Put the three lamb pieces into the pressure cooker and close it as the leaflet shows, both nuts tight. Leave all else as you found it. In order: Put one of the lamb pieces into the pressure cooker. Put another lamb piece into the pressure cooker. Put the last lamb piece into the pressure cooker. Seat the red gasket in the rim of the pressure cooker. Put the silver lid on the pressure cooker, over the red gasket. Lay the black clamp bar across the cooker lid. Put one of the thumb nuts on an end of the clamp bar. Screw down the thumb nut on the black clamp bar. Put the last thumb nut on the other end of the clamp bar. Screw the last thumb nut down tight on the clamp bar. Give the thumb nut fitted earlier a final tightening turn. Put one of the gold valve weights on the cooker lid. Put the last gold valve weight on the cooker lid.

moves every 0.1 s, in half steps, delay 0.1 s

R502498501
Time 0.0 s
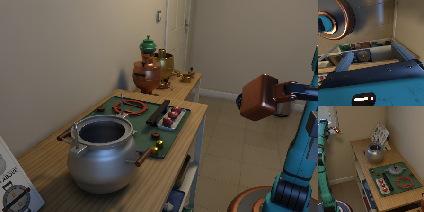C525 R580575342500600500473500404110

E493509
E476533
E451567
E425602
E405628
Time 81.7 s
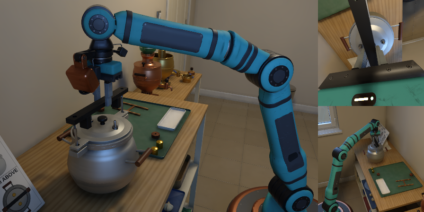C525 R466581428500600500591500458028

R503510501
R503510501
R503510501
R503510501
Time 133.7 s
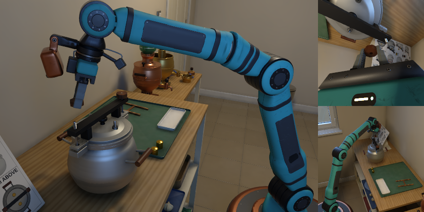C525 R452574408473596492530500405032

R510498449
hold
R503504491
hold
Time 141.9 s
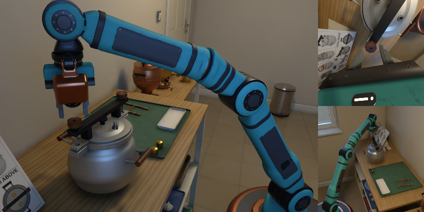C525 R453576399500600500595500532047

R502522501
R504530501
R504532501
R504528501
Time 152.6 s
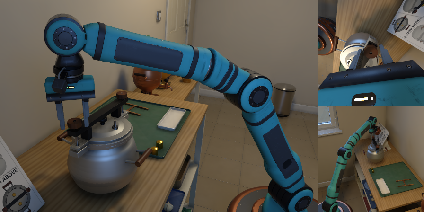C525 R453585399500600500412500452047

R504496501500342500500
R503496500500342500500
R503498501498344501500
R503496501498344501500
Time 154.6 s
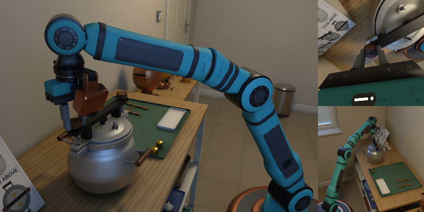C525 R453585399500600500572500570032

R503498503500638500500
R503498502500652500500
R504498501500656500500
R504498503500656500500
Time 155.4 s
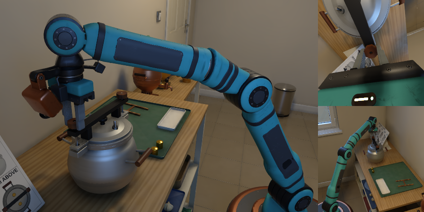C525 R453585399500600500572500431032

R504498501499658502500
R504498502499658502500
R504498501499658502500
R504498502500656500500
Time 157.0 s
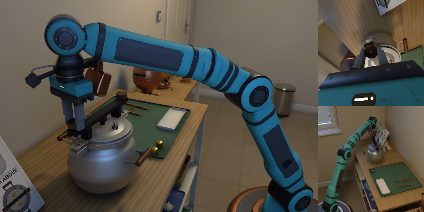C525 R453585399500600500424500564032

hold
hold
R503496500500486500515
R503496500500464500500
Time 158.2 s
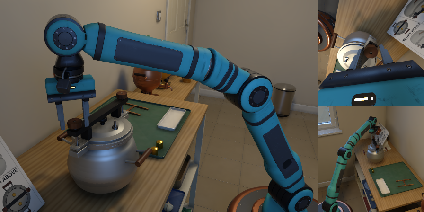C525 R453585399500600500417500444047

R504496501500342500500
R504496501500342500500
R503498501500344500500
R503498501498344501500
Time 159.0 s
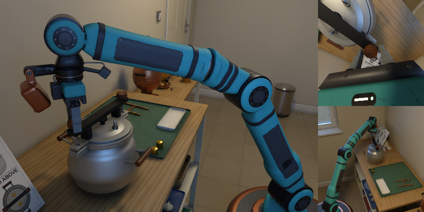C525 R453585399500600500564500423047

R503498503500342500500
R504496502498344501500
R503496501500344500500
R502496501500344500500
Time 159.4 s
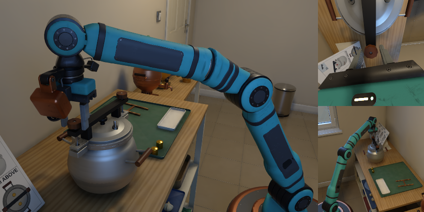C525 R453585399500600500600500496047

R502496502500342500500
R502498500500350500500
R504496501500388500500
R502496501500438500460
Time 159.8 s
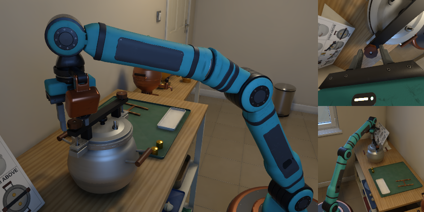C525 R453585399500600500573500568047

R501498501500488500460
R501498501500528500463
R501500501500572500500
R501500501500610500500
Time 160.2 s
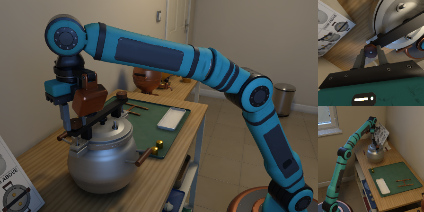C525 R453585399500600500575500566032

R502500501500638500500
R503500502500652500500
R504498501500656500500
R504498503500658500500
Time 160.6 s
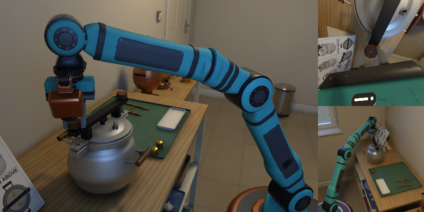C525 R453585399500600500600500497032

R504498502498658500500
R502498501498658500500
R504498503498658501500
R504498502498658501500
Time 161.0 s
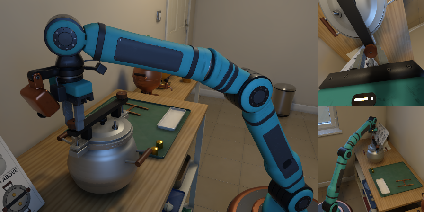C525 R453585399500600500565500424032

R504498501499658502500
R504498502499658502500
R504498501499658502500
R504498500500658502500
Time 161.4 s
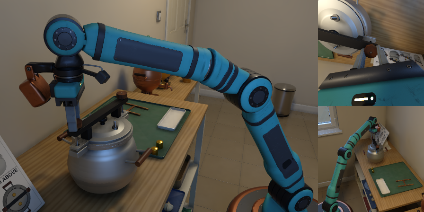C525 R453585399500600500487500401032

R504498501500656500500
R504498501498656501500
R503498501498656501500
R503498500499658501500
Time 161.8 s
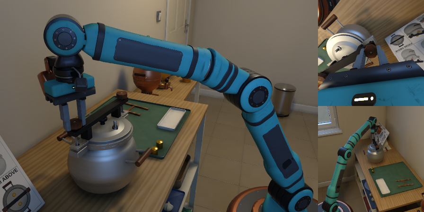C525 R453585399500600500418500443032

R503498499499658502500
R504498502500658500500
R502498500500658500500
R502498500500650502500
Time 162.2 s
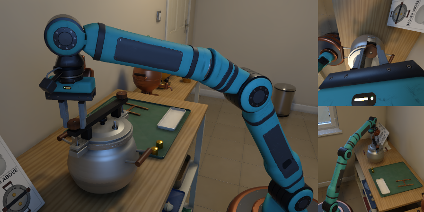C525 R453585399500600500403500523032

R502498500500610502500
R503498501501566502500
hold
hold
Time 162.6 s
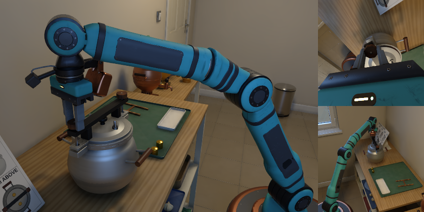C525 R453585399500600500424500565032

hold
hold
R503498500501484501515
R501498499501462501500
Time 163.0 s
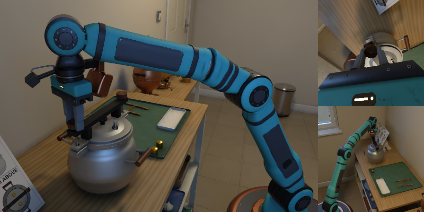C525 R453585399500600500424500565045

R501496502500424500500
R501494502500388500500
R502496503500362500500
R503496501500350500500
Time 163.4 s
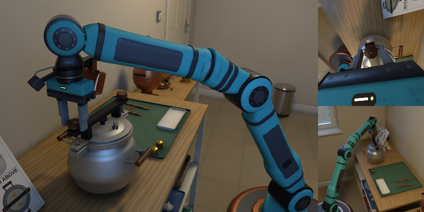C525 R453585399500600500403500522047

R504496501500346500500
R504496502500344502500
R504498503500342502500
R504496502499342502500
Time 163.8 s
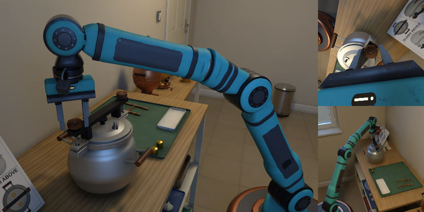C525 R453585399500600500417500444047

R503496502500342500500
R501496501500344500500
R503498501500344500500
R503498501500344500500
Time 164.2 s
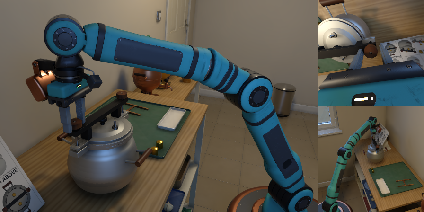C525 R453585399500600500486500401047

R504496501500342500500
R502496502500342500500
R501496502500342500500
R502496501500344500500
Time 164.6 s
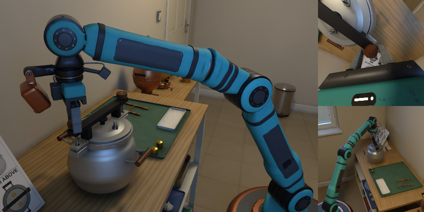C525 R453585399500600501564500423047

R503498503500344500500
R504496502500344500500
R504496503499342498500
R502496501499342498500
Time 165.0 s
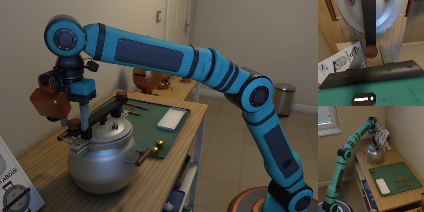C525 R453585399500600501600500496047

R502498500500342500500
R502498500500350500500
R504496501500390500500
R503496502500438500460
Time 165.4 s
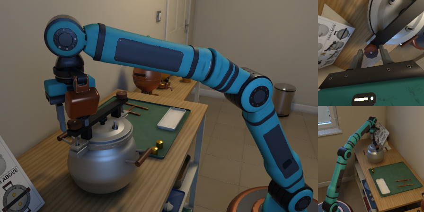C525 R453585399500600500573500568047

R501498501500488500460
R501498501500526500460
R503498500500572500500
R503498500500610500500
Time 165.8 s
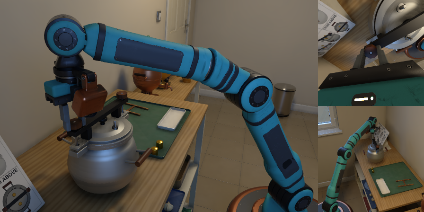C525 R453585399500600500575500566032

R503498500500640500500
R502498501500652500500
R502498501500656500500
R502498500500656500500
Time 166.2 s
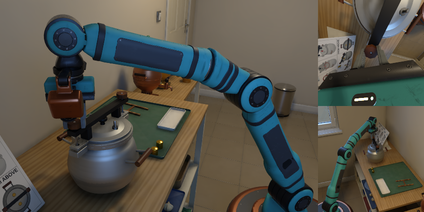C525 R453585399500600500600500497032

R502498502498656500500
R502498501498656500500
R503498501498658501500
R503498500498658501500
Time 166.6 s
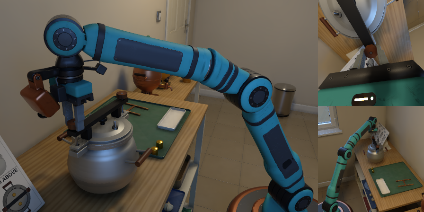C525 R453585399500600500565500424032

R503498500499658502500
R502498501499656502500
R502498501499656502500
R502498500500656502500
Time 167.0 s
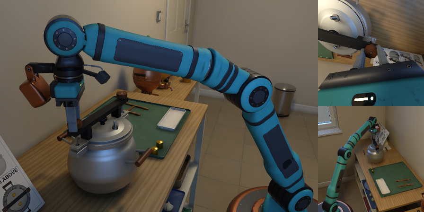C525 R453585399500600500488500401032

R502498502500658500500
R503498501500658500500
R503498501500658500500
R503498500500656500500
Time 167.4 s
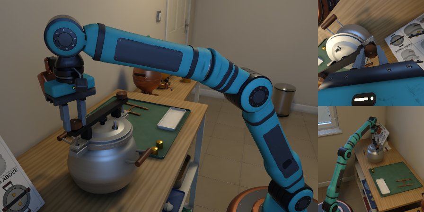C525 R453585399500600500418500443032

R502498501500656500500
R502498501500656500500
R502498500500658500500
R502498500500650500500
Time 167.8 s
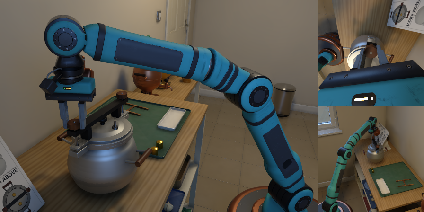C525 R453585399500600500402500522032

R502498502500612500500
hold
R503498501500528500500
hold
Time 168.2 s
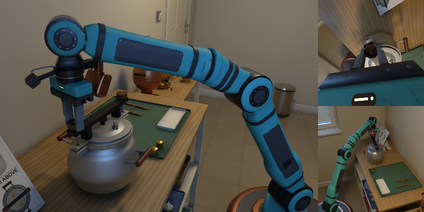C525 R453585399500600500424500564032

hold
hold
R503496500500484500515
R501496502500464500500
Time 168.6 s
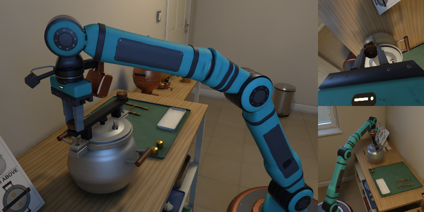C525 R453585399500600500424500565034

R501496502500424500500
R502496503500390500500
R504496502500362500500
R505496502501350502500
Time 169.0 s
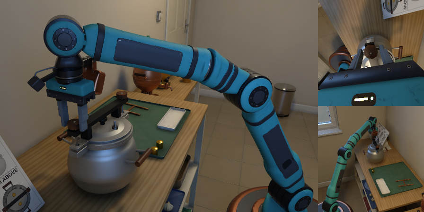C525 R453585399500600500402500522047

R504498501500344502500
R504496502500344502500
R502496502500342500500
R502496501500342500500
